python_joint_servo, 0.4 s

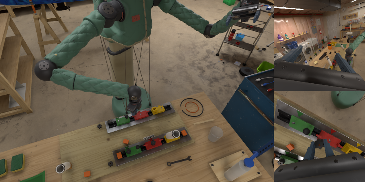R joints 57 76 -80 121 -109 75 -151, 575 -442 121, -1 0 -100, -30 95 0, 28. L joints 57 29 -23 105 -83 60 -46, 813 68 681, 26 -96 -7, -88 -21 -42, 110. Torso joints 889. Base. Camera 1075 -865 1124, -48 43 -76, 67 74 -1
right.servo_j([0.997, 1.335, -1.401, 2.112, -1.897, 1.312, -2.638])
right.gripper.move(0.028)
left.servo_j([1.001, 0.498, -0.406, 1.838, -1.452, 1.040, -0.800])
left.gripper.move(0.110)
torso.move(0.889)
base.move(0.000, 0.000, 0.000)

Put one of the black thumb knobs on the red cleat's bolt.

right.servo_j([0.974, 1.241, -1.420, 2.094, -1.959, 1.314, -2.722])
right.gripper.move(0.000)
left.servo_j([1.001, 0.498, -0.408, 1.841, -1.454, 1.039, -0.797])
